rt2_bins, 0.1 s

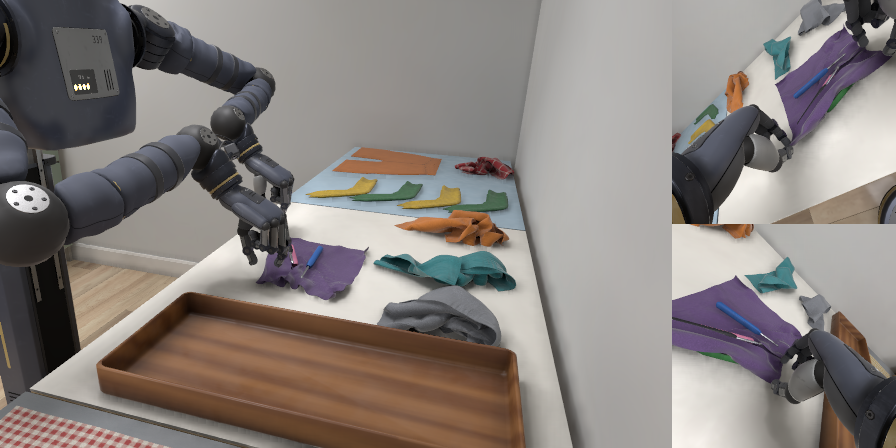R 452 -12 43, 3 0 -100, 100 9 3, 17, tips 14 24 124, 15 69 125, 6 44 75, -10 40 66, -21 39 59. L 382 194 45, 4 0 -100, -100 0 -4, 0, tips 16 -41 122, 17 -54 123, 7 -45 63, -10 -43 56, -22 -42 51. Base. Camera 781 -744 401, -25 91 -34, 96 28 4

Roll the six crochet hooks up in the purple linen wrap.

0 129 130 124 128 128 128 209 128 128 128 128 128 128 128 128 128 128 128 128 128 128 128 128 128 128 128 128 128 255 128 128 128 128 128 128 128 128 128 128 128 128 128 128 128 128 128 128
